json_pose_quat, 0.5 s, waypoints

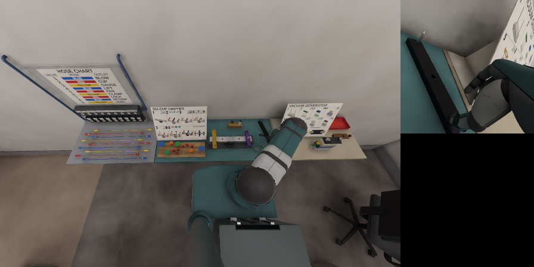R 520 -431 26, 18 -18 -97, 69 -68 25, 28, tips 15 17 124, 15 77 125, 6 44 74. Head 0 62. Camera 4 173 1037, 47 0 -88, 0 -100 0
{"arm": {"position": [0.520, -0.431, 0.026], "rotation": [0.118, 0.915, 0.383, 0.049], "gripper": 0.028, "thumb": [0.015, 0.017, 0.124], "index": [0.015, 0.077, 0.125], "middle": [0.006, 0.044, 0.074]}, "head": [0.001, 1.083]}

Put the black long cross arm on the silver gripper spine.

{"arm": {"position": [0.522, -0.439, 0.036], "rotation": [0.113, 0.919, 0.372, 0.057], "gripper": 0.029, "thumb": [0.013, 0.016, 0.124]}}
